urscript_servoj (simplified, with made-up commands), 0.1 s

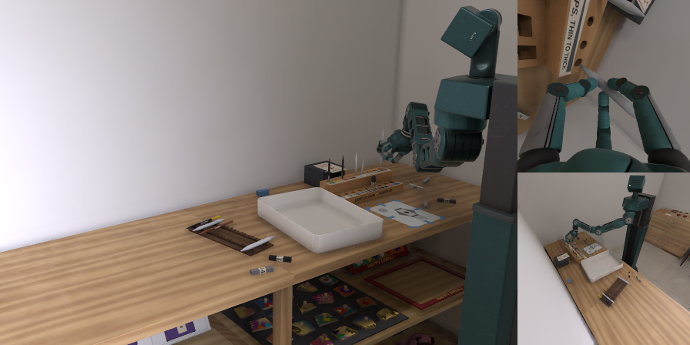R joints 38 61 59 10 -105 -27, 678 -359 142, 84 -9 -53, 53 -7 84, 17, tips 0 -20 153, 13 8 156, -13 7 155. Torso joints 526. Base. Camera -879 1284 747, 79 -54 -30, -56 -83 0
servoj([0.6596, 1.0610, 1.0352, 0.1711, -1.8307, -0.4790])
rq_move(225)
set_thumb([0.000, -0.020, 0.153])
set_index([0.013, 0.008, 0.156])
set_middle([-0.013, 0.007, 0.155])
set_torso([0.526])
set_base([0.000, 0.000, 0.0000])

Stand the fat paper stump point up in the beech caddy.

servoj([0.6547, 1.0742, 1.0176, 0.1657, -1.8380, -0.4710])
rq_move(251)
set_index([0.003, 0.002, 0.151])
set_middle([-0.003, 0.001, 0.150])
